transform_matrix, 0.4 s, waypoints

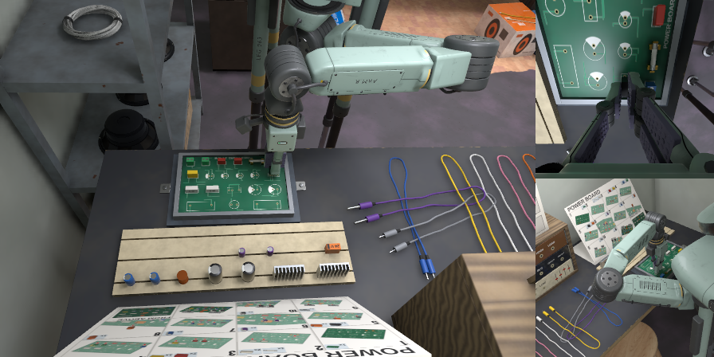R 545 -22 55, 0 0 -100, -97 -25 0, 7. Base. Camera 1051 11 694, -59 -5 -81, -18 98 6
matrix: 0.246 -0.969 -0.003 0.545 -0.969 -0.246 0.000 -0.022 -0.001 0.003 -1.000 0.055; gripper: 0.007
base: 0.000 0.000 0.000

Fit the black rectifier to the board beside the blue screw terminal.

matrix: 0.245 -0.970 -0.008 0.545 -0.970 -0.245 0.007 -0.022 -0.008 0.006 -1.000 0.049; gripper: 0.000
base: -0.001 0.000 0.000
